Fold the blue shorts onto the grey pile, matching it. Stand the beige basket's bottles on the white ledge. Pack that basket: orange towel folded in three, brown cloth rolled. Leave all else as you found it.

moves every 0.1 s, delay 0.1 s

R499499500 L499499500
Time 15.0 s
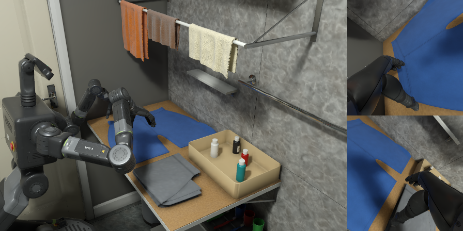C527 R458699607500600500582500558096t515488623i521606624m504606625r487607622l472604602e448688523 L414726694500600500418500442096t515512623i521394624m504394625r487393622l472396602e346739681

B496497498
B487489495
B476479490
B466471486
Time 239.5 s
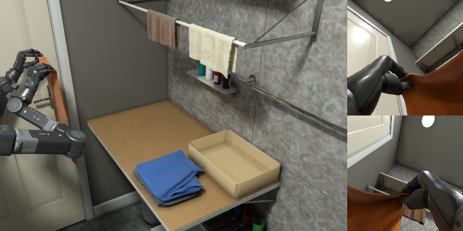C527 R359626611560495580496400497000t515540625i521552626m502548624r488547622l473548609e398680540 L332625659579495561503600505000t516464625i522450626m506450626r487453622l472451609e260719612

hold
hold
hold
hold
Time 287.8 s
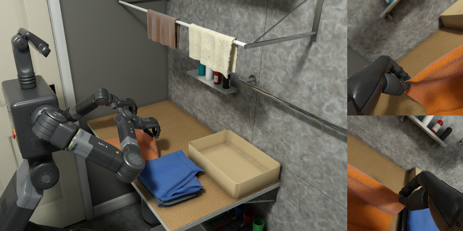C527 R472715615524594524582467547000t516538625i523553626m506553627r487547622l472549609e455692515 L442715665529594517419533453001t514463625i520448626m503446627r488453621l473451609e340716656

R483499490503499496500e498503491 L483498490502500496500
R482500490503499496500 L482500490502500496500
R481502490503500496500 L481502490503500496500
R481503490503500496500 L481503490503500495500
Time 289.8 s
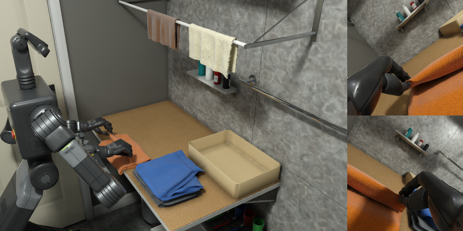C527 R441732598550577541567436539000t516538625i523553627m506553627r487547622l472549609e438709499 L410732648555577532433564461001t514462624i520447626m503445627r488453621l473451609e289718627

R495515497501500497500 L495515497502500497500e493498476
R495515497501500498500 L496515497e495499474
R497514498501500498500 L496514498501500498500e497500475
R498509499 L498509499
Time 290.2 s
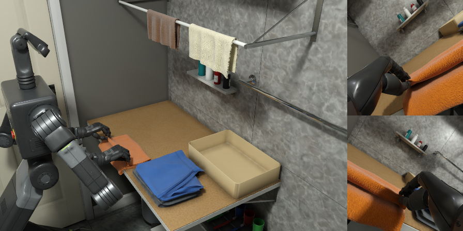C527 R438738596553574543564433537000t516538625i523553627m506553627r487547622l472549609e435710497 L408738646558574534436567463001t514462624i520447626m503445627r488453621l473451609e286717617

hold
hold
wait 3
R502500501 L501500501
R503500501 L502500502
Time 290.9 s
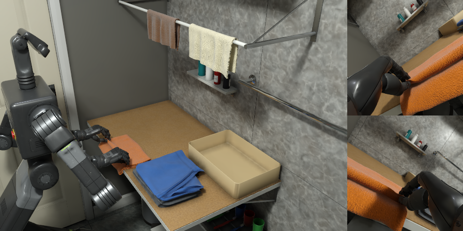C527 R437740596553573543563432537000t516538625i523553627m506553627r487547622l472549609e434711497 L407741646559573534437568463001t514462624i520447626m503445627r488453621l473451609e286717613

hold
hold
hold
Rt503532484i496479490m498488493r500501500l500501500 L500499500t505468485i499521491m502512494r500499500l499499500
R500499500t501517492i497492496m498498496r500507500l497509501 Lt503483492i500508496m501502496r499492501l497491501
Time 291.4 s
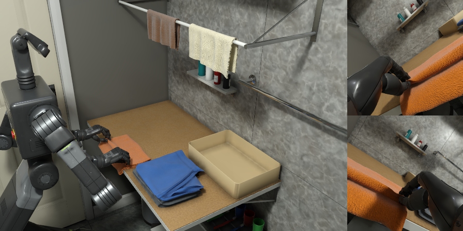C527 R438740596553573543563432537000t516538625i523553627m506553627r487547622l472549609e434711497 L408741646559573535437568463001t514462624i520447626m503445627r488453621l473451609e286717613

R500499500501500499500t499494499i499509499m498514500r499518501l498517501 L500498500500500499500t501506499i501490499m501490498r499481501l498480501
R499498500t500483500i499517499m501517499r499523500l500523500 L500498500501500499500t500517500i501483499m500485498r499478501l501480500
R499498500t500480501i500518499m501516499r500519500 L499497500t500520501i500482499m500484499r501485500l502484499
R499497500500500499500m500510499 L499497499500500499500i500486499r501491499
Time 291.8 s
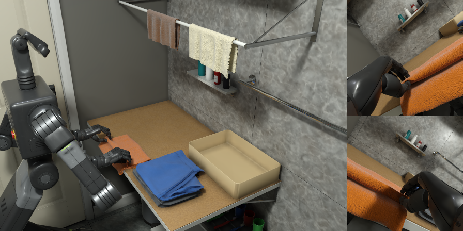C527 R438740596554572544563431536020t515530624i521565626m504566626r486566622l471568610e434711497 L407740646559572535437569464021t515470624i521435626m504434625r487434623l472432610e285717612

R499497500t500494500i500505499m500504499r501504499l501504499 L499497499500500499500t500505500i500495499m500496500r501495499l500495500
R499497499501500499500t500499500m500501500l501502500 L500497499i499500500
R500497499t500501500i500499500 L500497500501500499500i500501500r500498500
R500498500 L500498500
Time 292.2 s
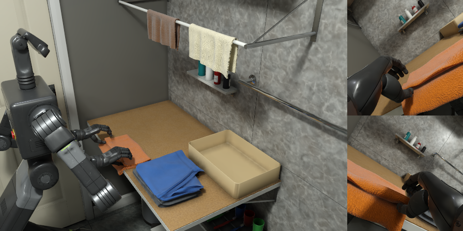C527 R437739596555571544562430536038t515520624i521573625m504573625r487573621l472574609e434711497 L407739646560572535438570464038t515480624i521427625m504427625r488428622l472426610e285717611

R500498500500500499500 L499499500
R500498500
hold
L501499500i500499500r500502500l501501500
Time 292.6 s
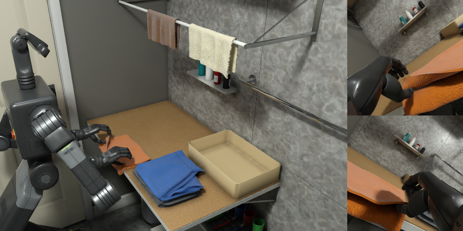C527 R437738596556570544561429536036t515521624i521572625m504573625r487573621l473575609e434712497 L406738646561571536439571464037t515479624i521427625m504427625r488427622l472425610e284716610

Lt500495500i500501500m500501500r500504500l501504500
Lt501491499i500504500m500502500r500504500
Lt500499500i500500501m500500501r500501500l500501500
Lt500503501i500499501r500497500l500497500
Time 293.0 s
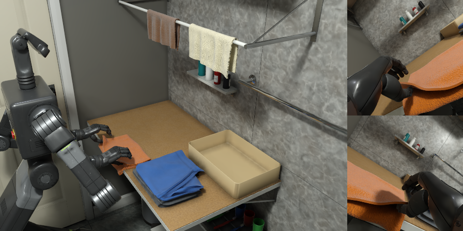C527 R437738596556570544561429536036t515521624i521572625m504573625r487573621l473575609e434712497 L406738646561571536439571464032t515476624i521428625m504428625r488430622l473428610e284716610

Lm500499500
hold
Lt500501500
Rt500497500i500503500m500502500r500503500l500503500 Lt500501500m500499500r500499500l500499500
R498500499t500493500i500507500m500507500r500507500l500507500 L498500499500500499500t500507500i500494500m500494500r500493500l500493500
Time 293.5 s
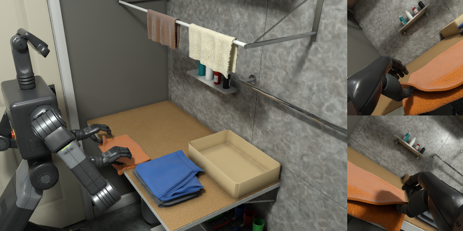C527 R437738596556570544561429536036t515521624i521572625m504573625r487573621l473575609e434711497 L406738646561571536439571465036t515478625i521428626m504428625r488428622l473425610e284716610

R495500497501500499500 L496500498i500493500m500493500r500493500
R492501496 L493501496501500498500e495495483
R490501495501500498500 L491501495e493493482
R488502494501500498500 L489503493501500498500e491491487
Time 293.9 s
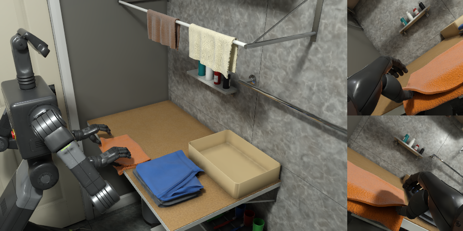C527 R435738594557569545560428535049t515515624i521579625m504579625r487579621l473581609e432712496 L404738645562569536440572465048t515485625i521421626m504421625r488421622l473419610e283715606

R487503493502500497500 L488503493501500497500e488490496
R486504493502500497500 L488504492502500497500
R485504493502500497500e494504499 L488504492502500497500
R487504494501500498500 L490504493
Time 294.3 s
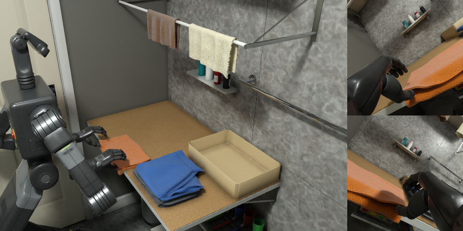C527 R428739591559565547557425533050t515514624i521579625m504580625r487580621l473582609e429714495 L399740641565566538443575467050t515485625i521421626m504420625r488421622l473419610e277710605

R490505495501500498500 L491505494501500498500
R492505496501500498500 L493504495501500498500
R493504497 L495503496501500498500
L498502498
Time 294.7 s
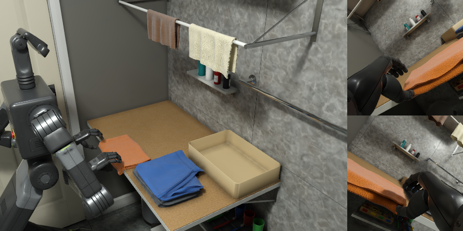C527 R424741589561563548555423532050t515514624i521579625m504580625r487580621l473582609e427715495 L395741639567564539445577468050t515485625i521421626m504420625r488421622l473419610e275708610

R499500500500500500500
hold
L501499500
hold
R501501502t500495500i500505500m500504500r500505500l500504500 L501501500t500504500i500497500m500497500r500496500l500496500
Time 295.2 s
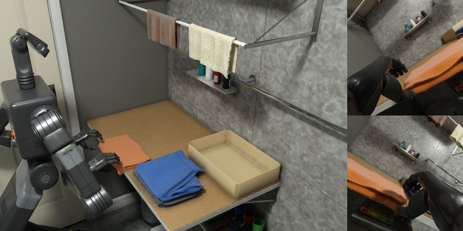C527 R423742589562563548554422532050t515514624i521579625m504580625r487580621l473582609e426716495 L394742638567563540446578468050t515485625i521421626m504420625r488421622l473419610e274708611

R501504504501500499500t500492500i500508500m500508500r500508500l500508500 L503504499501500499500t500509500i500492500m500492500r500492500l500492499
R501506506501500498500 L506506498501500498500r500492500
R501507507501500498500 L507507498501500498500
R501507507501500498500 L506507499501500498500
